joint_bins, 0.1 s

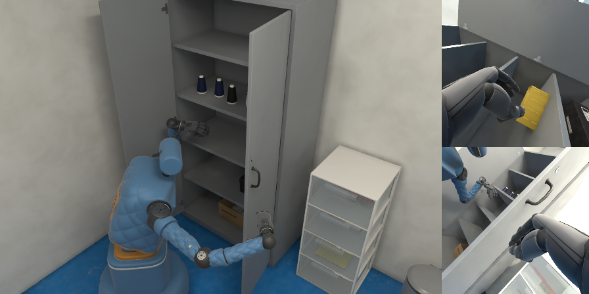R joints 98 53 -50 63 145 -85 -76, 678 -302 864, 14 67 -73, -1 74 67, 0, tips 17 40 122, 24 52 124, 6 50 124, -13 51 121. L joints 43 49 65 138 90 -97 -17, 450 435 945, 77 7 -63, -57 53 -63, 32, tips 17 -23 123, 26 -71 125, 6 -71 124, -15 -71 121. Torso joints 53. Camera 350 -1683 2194, 8 84 -54, 99 -10 -1

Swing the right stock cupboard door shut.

121 119 135 128 122 136 130 0 128 128 128 128 128 128 128 128 128 128 128 128 123 132 143 128 144 125 131 86 128 128 128 128 128 128 128 128 128 128 128 128 129
